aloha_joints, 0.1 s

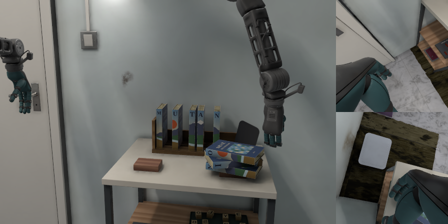R joints -50 69 -54 60 -110 -27 54, -132 -706 160, 54 -50 -67, -51 45 -74, 43, tips 15 18 124, 21 76 125, 4 76 125, -13 76 121. L joints -40 18 -6 127 12 -81 1, 171 241 246, -55 11 -83, -80 23 56, 96, tips 15 12 123, 21 -106 124, 4 -106 125, -13 -107 122. Torso joints 717. Base. Camera -1154 -115 507, 96 -17 -23, -18 -98 0
[-0.705, 0.315, -0.105, 2.209, 0.206, -1.407, 0.011, 1.00, 0.015, 0.012, 0.123, 0.021, -0.106, 0.124, 0.004, -0.106, 0.125, -0.013, -0.107, 0.122, -0.878, 1.198, -0.950, 1.046, -1.919, -0.468, 0.934, 0.44, 0.015, 0.018, 0.124, 0.021, 0.076, 0.125, 0.004, 0.076, 0.125, -0.013, 0.076, 0.121, 0.717, 0.000, 0.000, 0.000]

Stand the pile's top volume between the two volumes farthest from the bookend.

[-0.706, 0.315, -0.105, 2.211, 0.206, -1.409, 0.011, 1.00, 0.015, 0.012, 0.123, 0.021, -0.106, 0.124, 0.004, -0.106, 0.125, -0.013, -0.107, 0.122, -0.864, 1.198, -0.974, 1.054, -1.893, -0.472, 0.919, 0.45, 0.015, 0.019, 0.124, 0.021, 0.076, 0.125, 0.004, 0.076, 0.125, -0.013, 0.076, 0.122, 0.717, 0.000, 0.000, 0.000]
